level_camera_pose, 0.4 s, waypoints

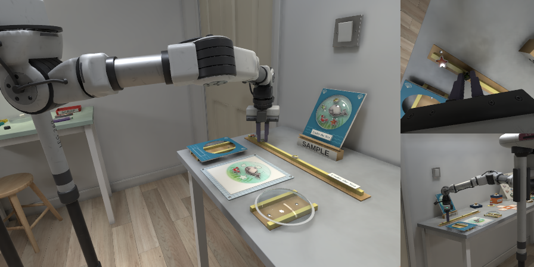R 208 329 804, 0 100 0, 94 0 -34, 15. Base. Camera 357, -3 34 94, 100 8 0
R552582451500600500594500466015 B500500500

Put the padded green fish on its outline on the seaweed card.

R550578448500600500595500467012
